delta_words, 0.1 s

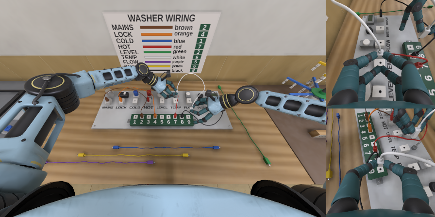R 161 455 312, -66 73 18, 24 -2 97, 8, tips 19 -12 131, 19 12 130, -19 54 133, -19 -57 132. L 58 456 433, 75 66 1, 0 2 -100, 7, tips 19 11 130, 19 -13 130, -19 -5 130, -19 5 130. Base. Camera 561, 0 81 58, 100 0 0

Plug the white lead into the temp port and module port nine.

R right 0 close 8t500515493i500473485m500500500r500500500 L left 1 up 24 near 3 tipnear 1 close 7t500480490i499536475m500531477r500469477 B500500500
